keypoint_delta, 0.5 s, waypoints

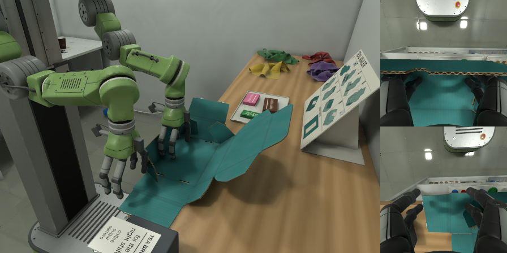R -156 468 517, -3 100 -2, 40 3 92, 90, tips 18 -53 147, 18 53 147, -18 52 147, -18 -53 147. L -40 500 718, 0 100 -1, 40 0 92, 89, tips 19 53 146, 18 -52 147, -18 -53 147, -18 54 146. Base. Camera 1317, 1 51 86, 100 -2 0

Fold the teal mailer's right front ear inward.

R562508544503501506500499498t500500500i500501500m500501500r500501501 L499505501500501505497501497t500501500i500497501m500499500r500498501 B500500500
